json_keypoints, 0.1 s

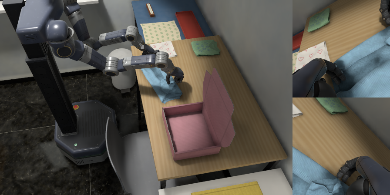R 627 -246 896, -12 0 -99, 96 24 -12, 37, tips 15 21 124, 24 73 125, 6 73 125, -10 40 66, -21 39 59. L 511 -59 890, -13 -15 -98, -96 -24 16, 37, tips 15 -21 124, 24 -73 125, 6 -73 125, -10 -41 65, -22 -39 59. Base. Camera 318 -1222 1996, 10 62 -78, 99 -17 -1
{"right": {"points": [640.9, -245.2, 1014.7, 599.2, -252.7, 898.8, 654.3, -238.8, 892.2], "thumb": [15.2, 20.7, 124.4], "index": [23.7, 73.0, 125.0], "middle": [6.4, 73.0, 125.4], "ring": [-9.6, 39.9, 65.8], "little": [-21.0, 39.1, 59.4]}, "left": {"points": [526.9, -41.2, 1007.3, 483.9, -65.9, 894.4, 538.3, -52.3, 885.0], "thumb": [14.9, -20.9, 124.2], "index": [23.5, -72.6, 125.1], "middle": [6.3, -72.8, 125.1], "ring": [-9.8, -40.7, 65.5], "little": [-21.7, -39.4, 59.4]}, "base": [0.0, 0.0, 0.000]}

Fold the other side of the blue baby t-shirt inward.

{"right": {"points": [635.3, -243.9, 1018.6, 606.2, -251.2, 898.9, 661.2, -235.6, 898.3], "thumb": [14.9, 20.3, 124.5], "index": [23.6, 73.4, 125.0], "middle": [6.4, 73.3, 125.7], "ring": [-9.6, 39.8, 65.8], "little": [-21.1, 39.1, 59.3]}, "left": {"points": [521.8, -45.5, 1008.2, 490.3, -64.9, 890.6, 545.1, -51.0, 887.2], "thumb": [15.0, -20.3, 124.3], "index": [23.5, -73.1, 125.2], "middle": [6.3, -73.0, 125.2], "ring": [-9.8, -40.8, 65.3], "little": [-21.5, -39.5, 59.5]}, "base": [-0.2, 0.0, 0.000]}
